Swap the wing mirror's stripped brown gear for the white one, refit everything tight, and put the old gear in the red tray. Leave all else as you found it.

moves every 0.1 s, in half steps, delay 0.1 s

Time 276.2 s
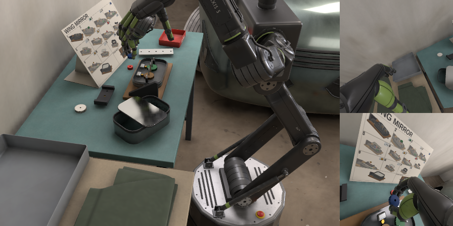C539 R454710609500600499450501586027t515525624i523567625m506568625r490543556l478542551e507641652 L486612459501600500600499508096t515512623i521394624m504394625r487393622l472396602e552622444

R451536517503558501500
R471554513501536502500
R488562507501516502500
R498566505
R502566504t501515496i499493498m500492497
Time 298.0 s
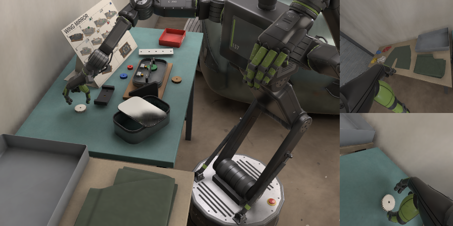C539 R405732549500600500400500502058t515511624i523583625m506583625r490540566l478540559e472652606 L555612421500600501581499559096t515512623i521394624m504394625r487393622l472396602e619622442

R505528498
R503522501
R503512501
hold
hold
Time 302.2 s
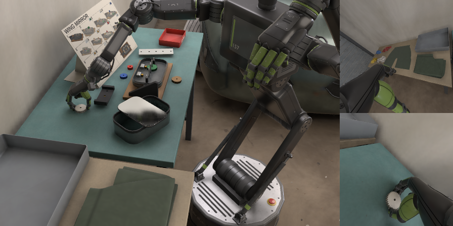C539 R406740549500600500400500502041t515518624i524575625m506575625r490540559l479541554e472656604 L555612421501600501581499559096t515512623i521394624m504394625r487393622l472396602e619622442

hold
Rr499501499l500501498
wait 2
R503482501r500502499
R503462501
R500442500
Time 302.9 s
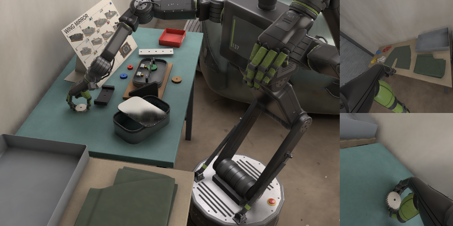C539 R406739549500600500400500502041t515518624i524575626m506575625r490542556l478542551e472656605 L555612421501600501581499559096t515512623i521394624m504394625r487393622l472396602e619622442

R501434502
R504430500
R511432500500496500500
R527438497500486500500
R548448494499474498500
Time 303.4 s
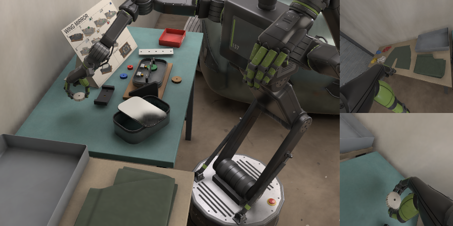C539 R407722549500600500400500501041t515518624i524575626m506575625r490543556l478542551e472647610 L555612421501600501581499559096t515512623i521394624m504394625r487393622l472396602e619622442

R573464492499458498500
R595476488500446500500
R606484488500440500500
R608486487499440498500e516488550
R609486485499440498500
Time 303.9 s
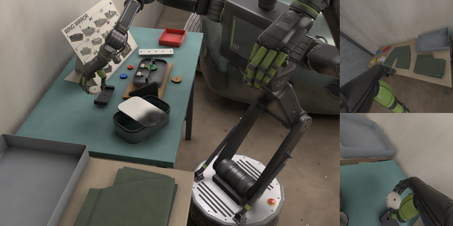C539 R427713546499600500408499462041t515518624i524575626m506574625r490543556l478542551e475642625 L555612421500600501581499559096t515512623i521394624m504394625r487393622l472396602e619622442

R609486485499438498500
R605488486501440497500
R599488487501444497500
R587488488498452496500
R574488489498458496500
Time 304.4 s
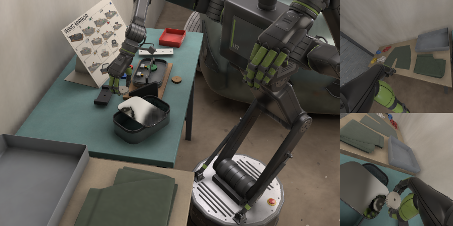C539 R456710542499600501441500419041t515518624i524575626m506574625r490543556l478542551e479640635 L555612421501600501581499559096t515512623i521394624m504394625r487393622l472396602e619622442

R562492492499464498500
R552494494499470498500
R538494496499480498500
R525494498500486500500e499492494
R515496500
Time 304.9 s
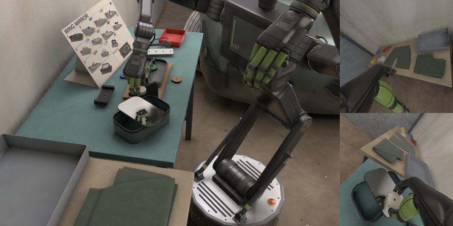C539 R471708539500600500468500405041t515518624i524575626m506574625r490543556l478542551e480640637 L555612421501600501581499559096t515512623i521394624m504394625r487393622l472396602e619622442

hold
R501498502499500498500
hold
hold
B500500499
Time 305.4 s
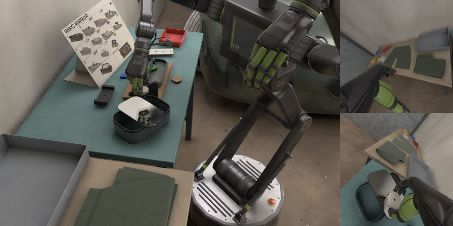C539 R473708539501600500471500404041t515518624i524575626m506574625r490543556l478542551e480639636 L555612421501600501581499559096t515512623i521394624m504394625r487393622l472396602e619622442

B500500493
B500501480
B500501465
B501501452
B501501442
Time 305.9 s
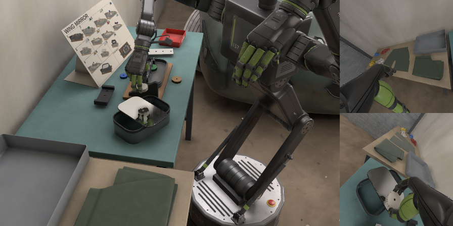C539 R471708548501600500464500407041t515518624i524575626m506574625r490543556l478542551e487639646 L545612423500600501585499553096t515512623i521394624m504394625r487393622l472396602e607622439

B501502434
B500502429
B501502427
B501502428
B501502432
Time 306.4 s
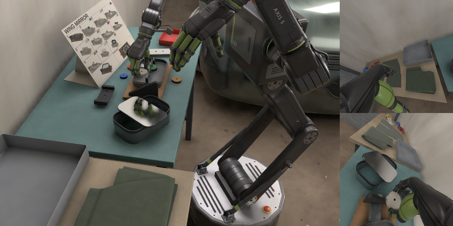C539 R471708578501600500442500419041t515518624i524575626m506574625r490543556l478542551e512639670 L510612439501600500596499529096t515512623i521394624m504394625r487393622l472396602e574622438

B500502439
B500501448
B500501461
B500501475
B500500489
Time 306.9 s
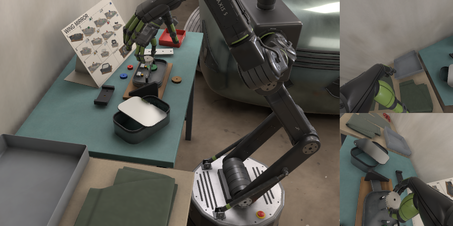C539 R475708599501600500428500431041t515518624i524575626m506574625r490543556l478542551e530639680 L488612456501600500599499511096t515512623i521394624m504394625r487393622l472396602e555622442

hold
hold
hold
hold
R501514502
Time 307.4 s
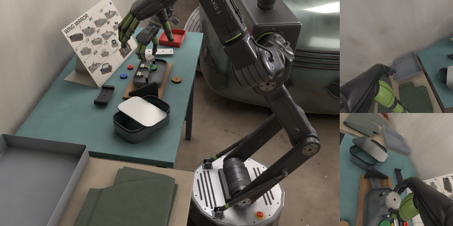C539 R476708601501600500426500432041t515518624i524575626m506574625r490543556l478542551e532639681 L486612457501600500600499509096t515512623i521394624m504394625r487393622l472396602e552622443

R502530504
R501536506
R500534504
R502526504501500502500
R502516504
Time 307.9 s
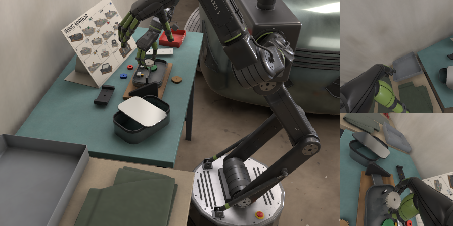C539 R476716602501600500426500432041t515518624i524575626m506574625r490543556l478542551e531642681 L486612458501600500600499509096t515512623i521394624m504394625r487393622l472396602e552622443

R503508501
R501504502
hold
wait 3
R504498498
R504500498
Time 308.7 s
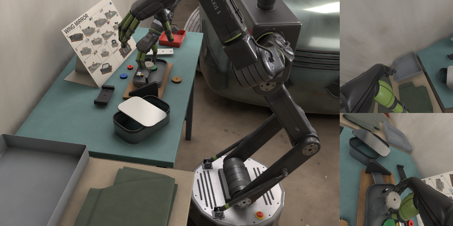C539 R475718602500600500426500432041t515518624i524575626m506574625r490543556l478542551e530643681 L486612457501600500600499509096t515512623i521394624m504394625r487393622l472396602e552622443

R504504498
R503508501
R503508501
R503508501
R502508499
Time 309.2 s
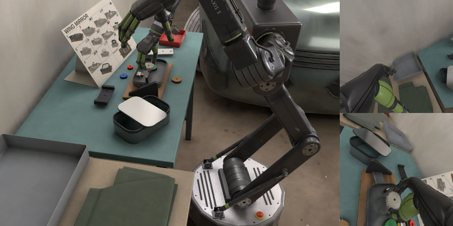C539 R476720602500600500426500432041t515518624i524575626m506574625r490543556l478542551e530644681 L486612457501600500600499509096t515512623i521394624m504394625r487393622l472396602e552622443

R503512501
R503494501
hold
Rt502526494i498486497m501488497
hold
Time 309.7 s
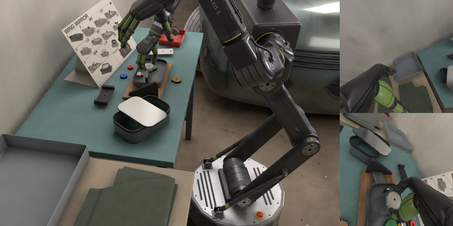C539 R476720602500600500426500432041t515519624i524575626m506575625r490543556l478542551e530644681 L486612457501600500600499509096t515512623i521394624m504394625r487393622l472396602e552622443

hold
hold
hold
hold
R501500502
R501504502
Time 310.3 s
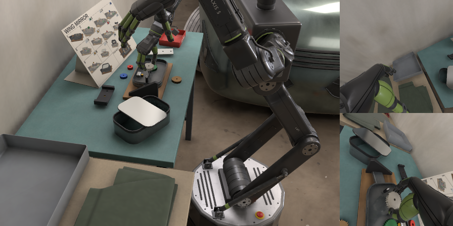C539 R476720602500600500426500432041t514519624i524575626m507575625r490543556l478542551e530644681 L486612457501600500600499509096t515512623i521394624m504394625r487393622l472396602e552622443

R503506501
R503508501
R503510501
R503510501
R501508502
